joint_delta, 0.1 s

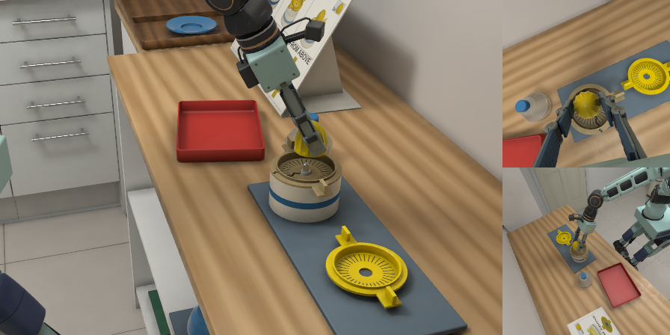R joints -59 37 -64 104 -123 -40 -40, 617 117 1007, 46 7 -89, 16 -99 0, 52. Torso joints 335. Camera 529 -868 1526, -1 86 -51, 100 2 2

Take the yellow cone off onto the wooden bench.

R543551517409500459537490
